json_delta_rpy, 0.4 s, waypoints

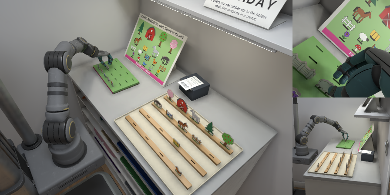R 471 390 61, 13 1 -99, 98 -11 13, 14, tips 13 26 104, 18 53 105, 3 53 105. Base. Camera 37 -617 769, 43 59 -68, 80 -59 -1

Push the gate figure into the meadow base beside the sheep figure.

{"arm": {"position": {"x": 44.3, "y": -143.8, "z": 27.0}, "rotation": {"roll": -0.6, "pitch": 0.8, "yaw": 1.6}, "thumb": {"thumb_x": 0.1, "thumb_y": -0.2, "thumb_z": 0.0}, "index": {"index_x": 0.0, "index_y": 0.1, "index_z": 0.0}, "middle": {"middle_x": 0.0, "middle_y": -0.6, "middle_z": 0.0}}, "base": {"forward": 0.2, "left": -0.1, "turn_left": 0.0}}
